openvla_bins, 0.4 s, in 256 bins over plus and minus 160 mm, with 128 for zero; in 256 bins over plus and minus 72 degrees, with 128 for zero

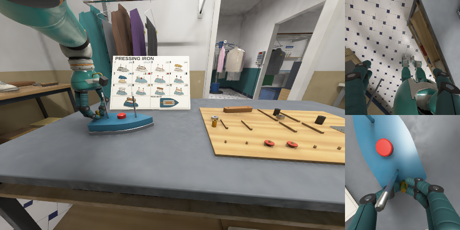R -268 -4 414, 2 91 42, -30 41 -86, 9, tips 0 -13 145, 12 14 146, -12 12 146. L -277 -60 -102, 0 92 39, 62 -31 72, 126, tips 0 75 145, 12 -74 147, -12 -74 147. Base. Head -52 23. Camera 213, 0 -92 -39

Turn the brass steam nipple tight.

129 128 127 130 184 154 0 128 124 130 128 130 128 128 130 129 128 128 128 128 128 128 255 128 128 128 128 128 128 128 128 128 128 128 128 128 128
